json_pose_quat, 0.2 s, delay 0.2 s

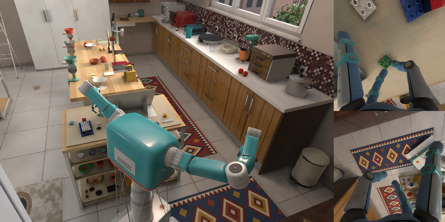R 361 -515 229, 1 0 -100, -7 100 0, 18, tips 0 -16 123, 95 0 110, 0 16 123, -96 0 108. L 179 764 54, 0 7 -100, -99 13 1, 16, tips 0 14 123, 94 0 111, 0 -15 123, -95 0 110. Base. Camera -653 -769 1202, 63 54 -56, 67 -74 4
{"right": {"position": [0.361, -0.515, 0.229], "rotation": [0.004, -0.035, 0.999, 0.001], "gripper": 0.018, "thumb": [0.000, -0.016, 0.123], "index": [0.095, 0.000, 0.110], "middle": [0.000, 0.016, 0.123], "ring": [-0.096, 0.000, 0.108]}, "left": {"position": [0.179, 0.764, 0.054], "rotation": [0.024, -0.658, 0.752, 0.027], "gripper": 0.016, "thumb": [0.000, 0.014, 0.123], "index": [0.094, 0.000, 0.111], "middle": [0.000, -0.015, 0.123], "ring": [-0.095, 0.000, 0.110]}, "base": [0.000, 0.000, 0.000]}

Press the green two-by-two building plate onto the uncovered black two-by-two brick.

{"right": {"gripper": 0.019, "index": [0.097, 0.000, 0.108], "ring": [-0.096, 0.000, 0.109]}, "left": {"position": [0.182, 0.764, 0.053], "thumb": [0.000, 0.015, 0.123], "index": [0.096, 0.000, 0.109], "ring": [-0.097, 0.000, 0.108]}}
